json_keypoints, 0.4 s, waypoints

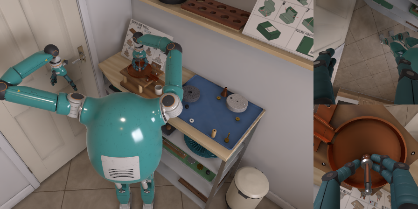R 542 -39 148, 0 0 -100, 0 100 0, 22, tips 0 -19 145, 12 20 147, -12 19 147. L 251 378 239, 0 -1 -100, -35 -94 1, 126, tips 0 75 145, 12 -74 147, -12 -74 147. Base. Camera -797 -186 1198, 69 2 -73, 2 -100 0
{"right": {"points": [542.0, -39.2, 268.3, 542.3, -59.5, 148.2, 542.3, -17.7, 148.4], "thumb": [0.0, -19.4, 145.0], "index": [11.5, 19.7, 146.7], "middle": [-11.5, 19.2, 146.7]}, "left": {"points": [251.3, 378.7, 359.1, 225.9, 309.4, 239.5, 276.9, 446.3, 238.7], "thumb": [0.0, 75.1, 145.4], "index": [11.5, -74.1, 146.5], "middle": [-11.5, -74.1, 146.5]}, "base": [0.0, 0.0, 0.000]}

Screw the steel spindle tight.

{"right": {"points": [544.0, -37.8, 267.2, 562.8, -53.2, 147.3, 525.9, -23.1, 147.1], "thumb": [0.0, -22.8, 145.0], "index": [11.5, 22.3, 147.0], "middle": [-11.5, 22.2, 146.7]}, "left": {"points": [251.2, 378.6, 359.1, 225.8, 309.3, 239.5, 276.8, 446.2, 238.7]}}
